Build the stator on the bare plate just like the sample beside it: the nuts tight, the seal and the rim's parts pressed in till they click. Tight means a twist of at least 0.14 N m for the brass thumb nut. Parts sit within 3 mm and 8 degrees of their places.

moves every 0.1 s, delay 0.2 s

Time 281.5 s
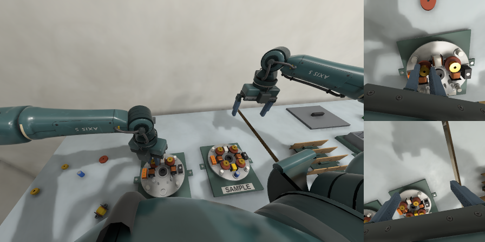C543 R574586350499600500600501500110e624536293 L477609308500600501597500476021e410537280

hold
L501498500
L501489500500499500500
L501479500500498500500
L500474500
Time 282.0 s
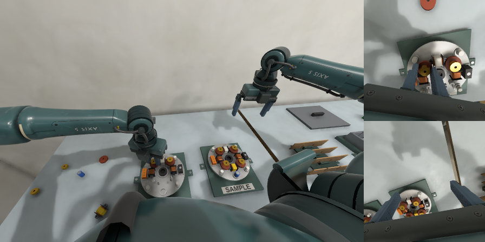C543 R574586350499600500600501500110e624536293 L477609308500600501597500475028e410537280

L499475500
L500484500
hold
hold
hold
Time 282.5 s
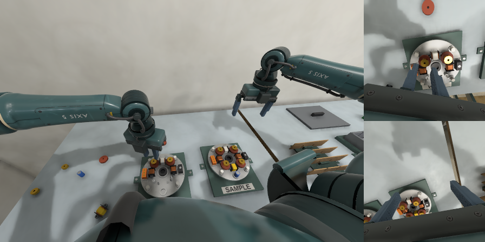C543 R574586350499600500600501500110e624536293 L477598308500600501597500477028e409531279

B497498500
B489491500
B481484500
B477481500
L501499500 B481485500
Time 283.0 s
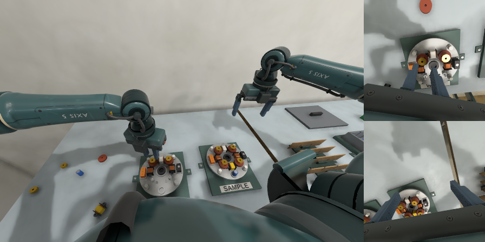C543 R574586350500600500600500500110e623536294 L477598308500600501597500477028e409531279

B490493500
hold
hold
hold
hold
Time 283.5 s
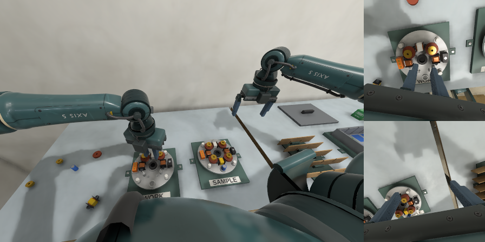C543 R574586350499600500600501500110e624536293 L477598308500600501597500477028e410531279

R500500500
hold
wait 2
L492502495500496500514
L484504491500490500500
L479505488500481500500
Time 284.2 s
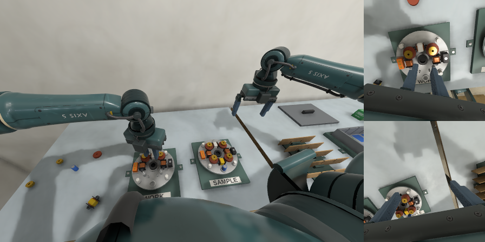C543 R574586350499600500600501500110e624536293 L477598308500600501597500477028e409531279

L478506487500474500500
L478506487500468500500
L478506487499464500500
L478506487499460500500
L478506486500457501500e482500483
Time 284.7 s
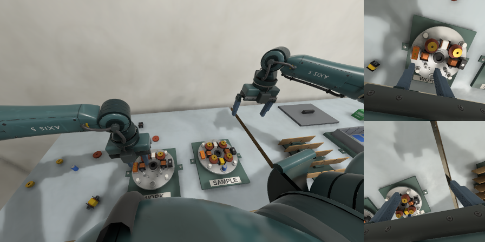C543 R574586350499600500600501500110e624536293 L465601302500600501598500522042e400532272

L478506486500455501500e483497482
L478505487500454500500
L477505487500453500500
L477506487500452500500
L478507487499452500500
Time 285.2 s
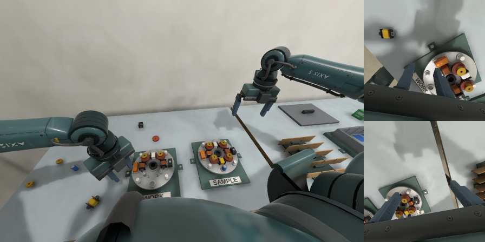C543 R574586350499600500600501500110e624536293 L454604294500600501552500586042e390532262

L478506487499453500500
L478506487500455500500e487502477
L478507487500456500500e486503475
L478507487500459500500e487504474
L479509487500462500500e489504475
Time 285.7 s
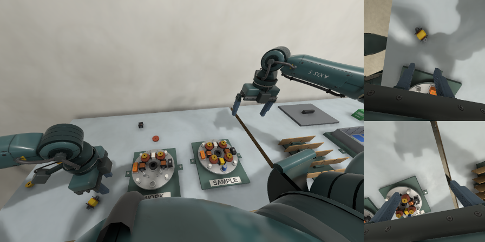C543 R574586350499600500600501500110e624536293 L442607287500600500468500595042e381535249

L479510488500466501500e490505476
L480511488500471501500
L483513490500479500500
L488513493500487500500
L494509496500494500500
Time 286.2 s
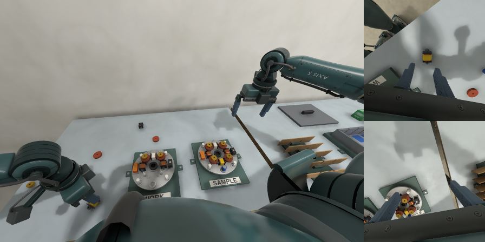C543 R574586350499600500600501500110e624536293 L431613280500600500418500558042e376538236

hold
L500500500
hold
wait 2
L500504499500494500500
L500508498500489501500
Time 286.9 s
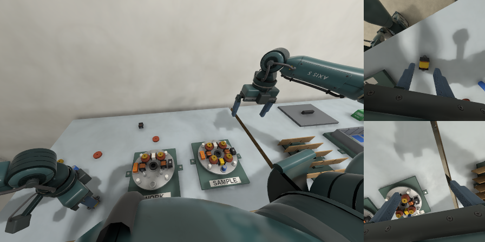C543 R574586350499600500600501500110e624536293 L429616279500600500414500551042e374540232

L499511499499491501500
L500511499500496500490
L500510499
L500508499
hold
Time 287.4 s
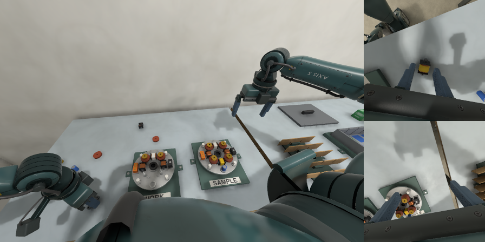C543 R574586350499600500600501500110e624536293 L428621278500600500409500540035e375543232

hold
L500500500
L500500500500500500485
hold
hold
hold
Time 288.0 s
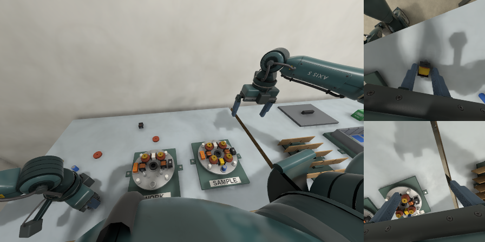C543 R574586350499600500600501500110e624536293 L428623278500600500409500540028e375544232

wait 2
L500496500
L500491500
L500483501
L501477501
L506469503499505500500
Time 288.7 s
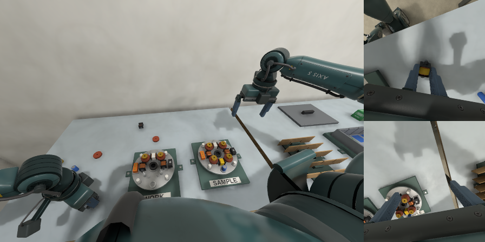C543 R574586350499600500600501500110e624536293 L428621278500600500409500540023e375543232

L515464506499512500500e504482513
L530466512500519500500e511480531
L543473517500524500500e518482546
L550482520500529500500e527486555
L554489521500531499500e534490556
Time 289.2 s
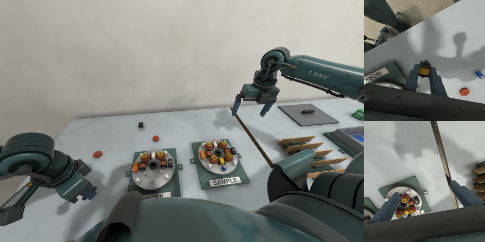C543 R574586350500600500600500500110e624536294 L435604281500600500416500555023e377535238

L555494521500532499500
L554496521500531499500
L550501519500528499500
L544506517500524499500
L530511512500517499500
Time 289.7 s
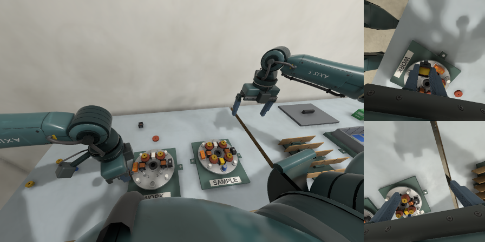C543 R574585350500600500600500500110e624536294 L463598292499600499459500591023e395530267

L516515507501510500500
L506516502501504500500
L502515500
L500509500
hold
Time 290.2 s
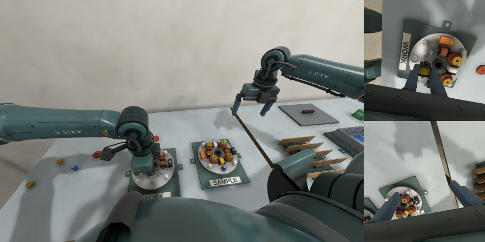C543 R574585350500600500600500500110e624536293 L477603298499600500485500599023e407534278

hold
hold
L499504500500501500500
L499507499
L499507499
L500505500501500500500
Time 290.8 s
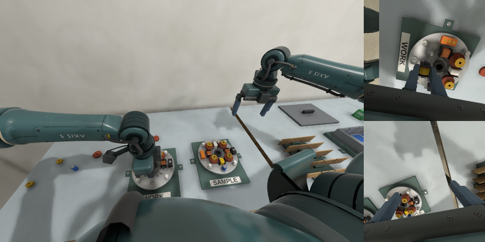C543 R574585350499600500600501500110e624536293 L477607298500600500486500599023e407536278

hold
hold
L500500500
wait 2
L500502500
L500504500500500499500
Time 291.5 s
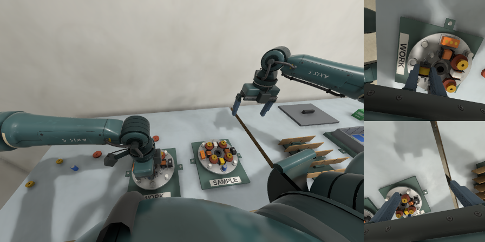C543 R574585350499600500600501500110e624536293 L477609298500600501486499599023e407537278

L500506500
L500507500
L500505500
hold
hold
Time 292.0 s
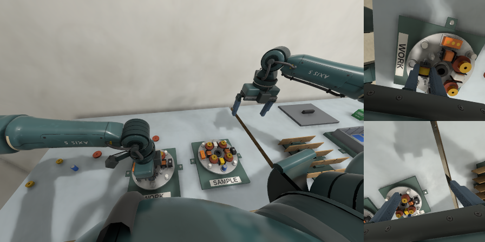C543 R574585350499600500600501500110e624536293 L477612298501600501486500599023e407539278

L500501500
L500503500
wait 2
L500501500500500500510
L500501500500500500507
hold
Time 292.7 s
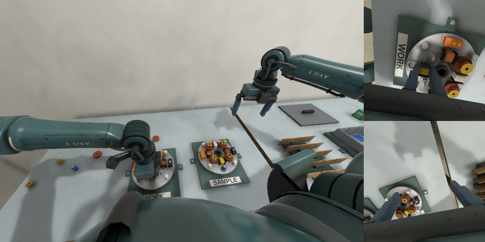C543 R574585350499600500600501500110e624536294 L477613298500600500486500599023e407539278

hold
hold
L500496500
L500491500
L500485500
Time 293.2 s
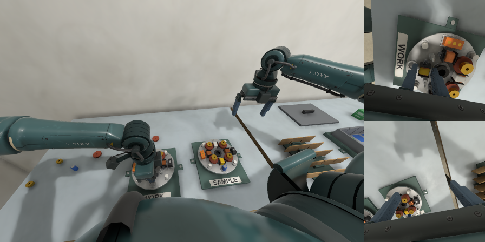C543 R574585350499600500600501500110e624536293 L477613298500600500486500599030e407539278

L497481500499501500504e497486497
L484482502500505500500
L468486505500511500500
L453493507500517500500
L445500508500522500500
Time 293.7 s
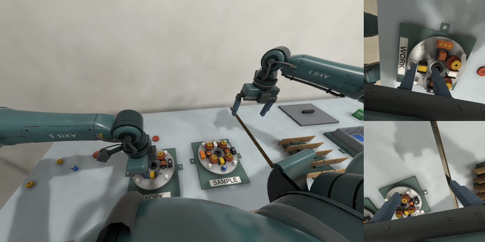C543 R574586350499600500600501500110e623536293 L472605298500600500491500600034e404534276

L442505507500526500500
L442506508500529500500
L442506508500531500500
L442507508500532501500e481501470
L442507508500533501500
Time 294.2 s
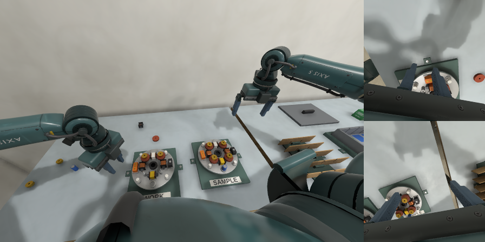C543 R574585350499600500600501500110e624536293 L443605302501600500535499594034e387535258

L442506508500533500500
L443507508500531500500
L443508508500529501500
L447510507500527501500
L454512506500523500500
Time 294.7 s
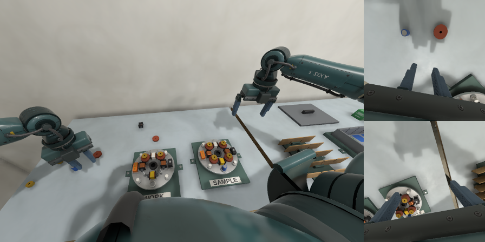C543 R574586350499600500600501500110e624536293 L412609306501600500581499559034e378537243

L468514505501516500500
L481514503501510501500
L492508501
hold
L500500501500500500500
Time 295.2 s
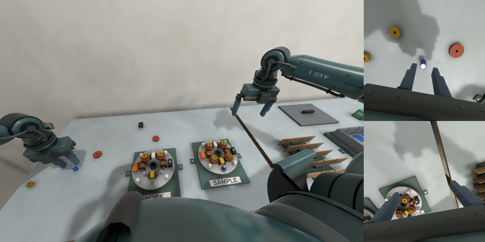C543 R574586350499600500600501500110e624536293 L393616308500600500595500531034e376541238

hold
hold
L501503499
L501507498
L500511498
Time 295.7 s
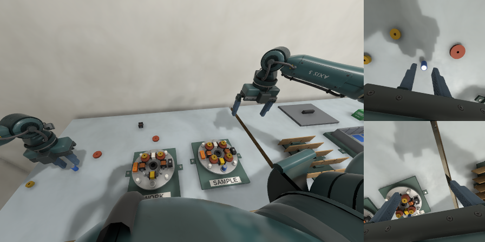C543 R574586350499600500600501500110e624536293 L393616308500600500595500531034e376541238

L500512499500500501490
L500510500
L500507500500500500500e501500503
L500504500e500497500
hold
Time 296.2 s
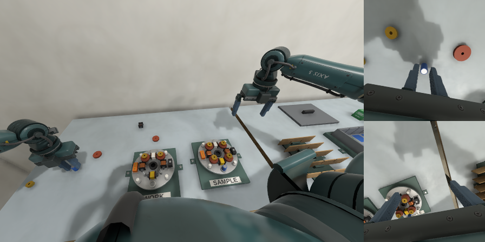C543 R574586350499600500600501500110e624536293 L393621308499600500595501531024e376543239

hold
L500500500500500500476
hold
hold
hold
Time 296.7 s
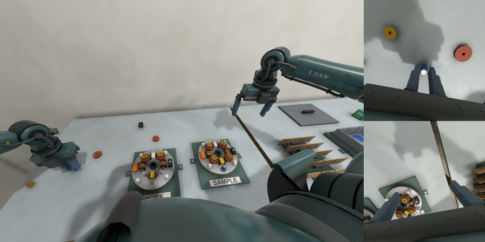C543 R574586350499600500600501500110e624536294 L393622308500600500595500531015e377543239

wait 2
L500496500
L500491500
L500483500
L502477500
L514471498
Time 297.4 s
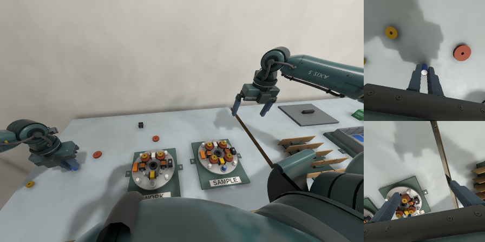C543 R574586350499600500600501500110e624536293 L393620307500600500595500531014e377542239

L528469494
L545474490
L557482488
L563489487e508492519
L564493486e510492523
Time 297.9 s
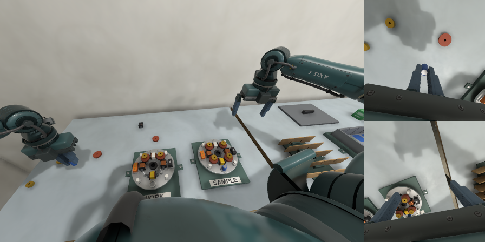C543 R574586350499600500600501500110e624536294 L405606305500600500595500531014e376537238

L564495486e514493529
L564495487e519494534
L565495487
L565495486
L564496486
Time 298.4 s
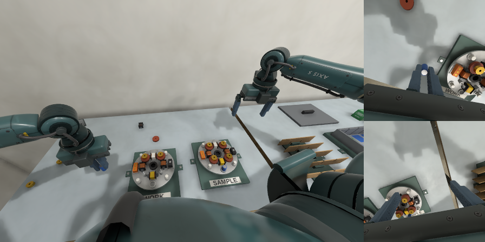C543 R574586350500600500600500500110e624536294 L439602299499600500595501531014e383533252

L562498486
L554505488
L543512491e532504527
L524518495
L508520499
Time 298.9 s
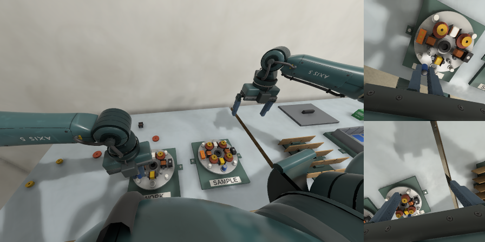C543 R574586350500600500600500500110e624536294 L472601292499600500595501531014e401532273

L500517500
L499512500
L499506500
hold
hold
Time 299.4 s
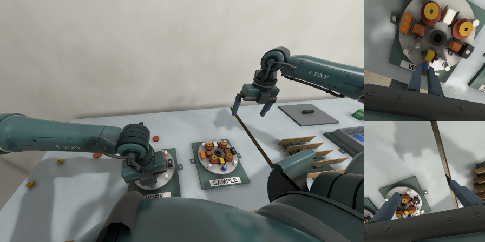C543 R574586350499600500600501500110e624536293 L478610291500600500595500531014e407537278

hold
L501501500
L501503500
L501505500
L500506500
L500505500501500500500
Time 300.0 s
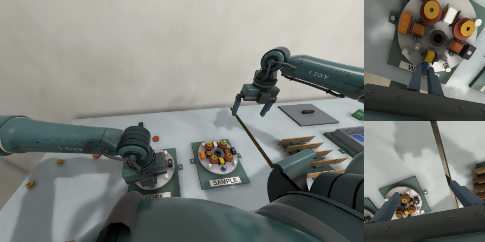C543 R574586350499600500600501500110e624536293 L478611291500600500595500531014e407537278

hold
hold
hold
L500504500
L500508500
L500509500
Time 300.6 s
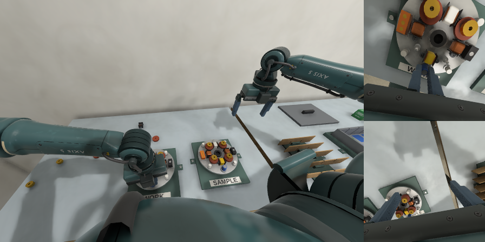C543 R574586350499600500600501500110e624536293 L478613291500600501595500531014e407538278

hold
L500506500
L500502499
L500501499
hold
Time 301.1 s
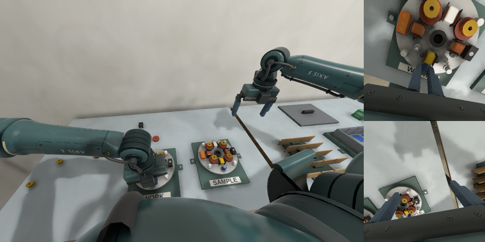C543 R574586350499600500600501500110e624536294 L478613291500600501595500531014e407539278

hold
L500501500499500500510
L500501500499500500508
hold
hold
L500496500
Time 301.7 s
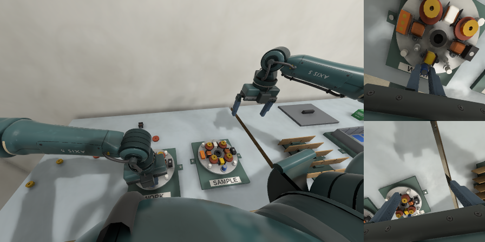C543 R574586350499600500600501500110e624536293 L478613291500600500595500531023e407539278

L500488500
L499485500
L500490500
L500497500
hold
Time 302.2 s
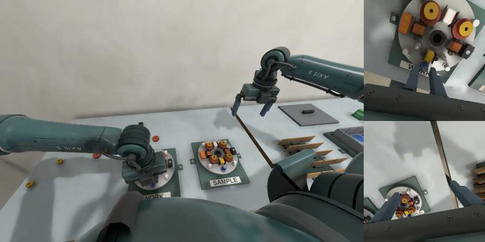C543 R574586350499600500600501500110e624536293 L478609291500600500595500531022e407537278

L500500501500500500478
hold
hold
hold
hold
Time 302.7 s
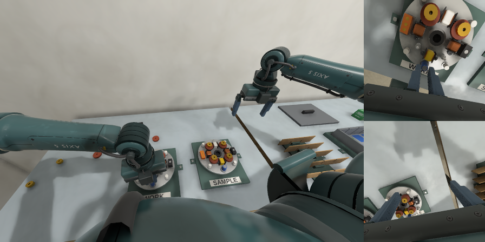C543 R574586350499600500600501500110e624536293 L478608291500600500595500531016e407536278

hold
hold
L500504500
L500508499
L500511499
L500511500
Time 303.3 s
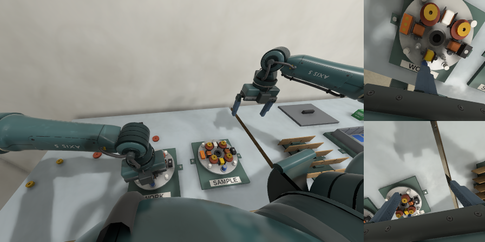C543 R574586350499600500600501500110e624536294 L478609291500600500595500531000e407536278

L500514500
L500516500
L500516500
hold
hold
L500506500
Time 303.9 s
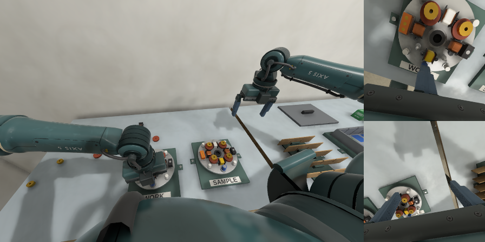C543 R574586350499600500600501500110e624536294 L478610291499600501595500531000e407537279

L500497499
L500491499500500500500
L500485502501500500540
L498480516500501500540
L496478532500502500540
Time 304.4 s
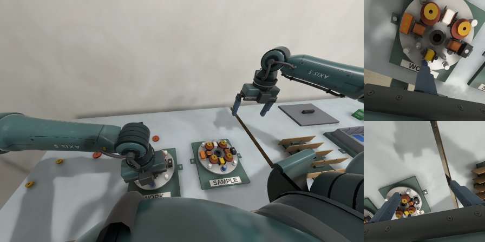C543 R574586350499600500600501500110e624536293 L478608290499600500595501531000e407536278

L494486548500503500540e504492502
L492496558500504500537e510498506
L491502563500505500500
L491505564500506500500
L491506564500506500500
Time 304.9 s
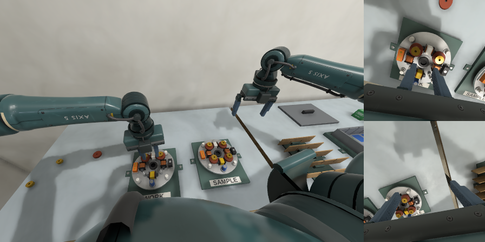C543 R574586350500600500600500500110e624536294 L475600309499600500596500527034e409532279

L492510562500505500500
L493519554501505500500
L495528543501505500500
L497530527
L499526512501502500500
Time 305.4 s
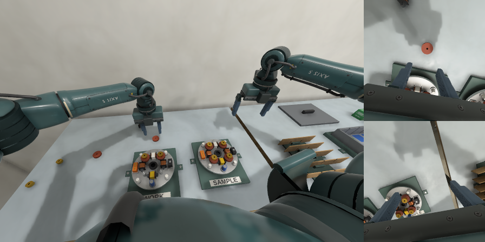C543 R574585350500600500600500500110e624536293 L470607344500600499599500516053e423539286

L499516504
hold
hold
hold
L501505500
L501511500501500500500
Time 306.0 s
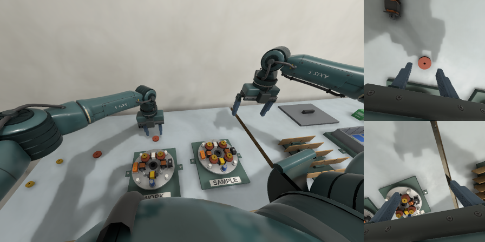C543 R574585350499600500600501500110e624536293 L469615349500600499599500514053e429546288

L501516499
L500518499500500500490
L500515500
L500511501
L500506501
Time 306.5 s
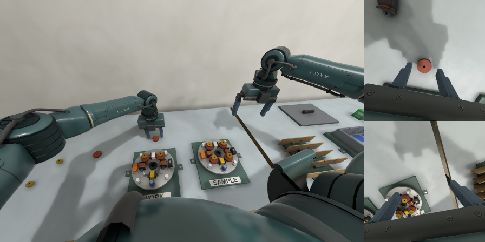C543 R574585350499600500600501500110e624536294 L469621349500600500599500514050e430550288

hold
hold
L500500499500500500484
hold
hold
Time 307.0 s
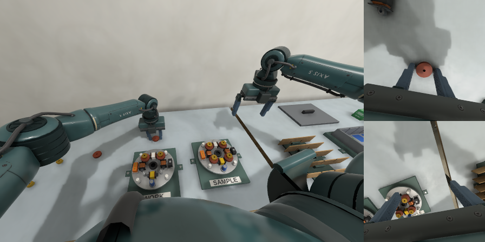C543 R574586350499600500600501500110e624536293 L469624349500600500599500514043e431551288

hold
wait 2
L500495500
L500490500
L500483500
L500477500
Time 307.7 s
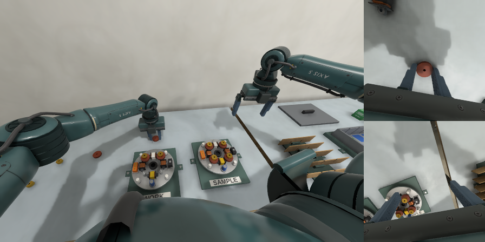C543 R574586350499600500600501500110e624536293 L469624349500600500599500514034e431551288

L502470494500504500500
L504465486500509500500
L509467471500515500500
L512473457499519500500
L515482449499522500500
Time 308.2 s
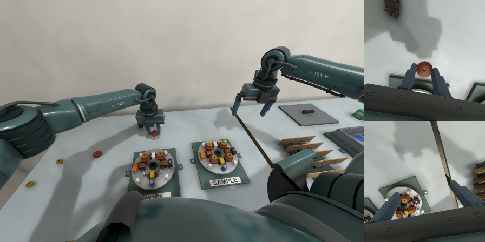C543 R574586350499600500600501500110e624536293 L470610346500600501600500507034e426543287

L516489446499524500500e483486492
L516494445499525500500
L516496446499524500500
L515501450499522500500
L513508456499519500500
